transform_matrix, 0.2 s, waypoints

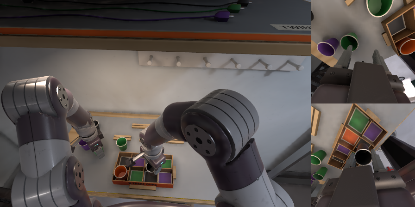R 291 34 139, 1 0 -100, -71 -70 -1, 46. L 364 304 105, -1 -1 -100, -71 -71 1, 62. Base. Camera 23 7 765, 72 4 -70, 6 -100 0
right matrix: 0.704 -0.710 0.009 0.291 -0.710 -0.704 0.000 0.034 0.006 -0.007 -1.000 0.139; gripper: 0.046
left matrix: 0.706 -0.708 -0.011 0.364 -0.708 -0.706 -0.008 0.304 -0.002 0.013 -1.000 0.105; gripper: 0.062
base: 0.000 0.000 0.000

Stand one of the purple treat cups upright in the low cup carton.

right matrix: 0.709 -0.706 0.003 0.284 -0.706 -0.709 0.002 0.043 0.000 -0.003 -1.000 0.128; gripper: 0.044
left matrix: 0.706 -0.708 -0.002 0.399 -0.708 -0.706 -0.005 0.359 0.002 0.005 -1.000 0.105
